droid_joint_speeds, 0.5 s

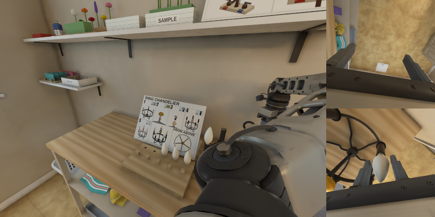R joints 62 135 -99 61 -57 76 -38, -92 -726 1054, 1 1 -100, -68 -74 -1, 44. L joints 149 14 -119 75 -34 98 -130, 398 66 1327, 0 0 -100, 0 100 0, 110. Torso joints 478. Base. Head -62 24. Camera 83 -82 1386, 43 -81 -41, -88 -47 0

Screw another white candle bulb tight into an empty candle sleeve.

[0.12, 0.00, 0.07, -0.01, -0.17, 0.09, -1.34, 0.72, 0.00, 0.00, 0.00, 0.00, 0.00, 0.00, 0.00, 0.00, 0.000, 0.000, 0.000, 0.000, 0.00, 0.00]
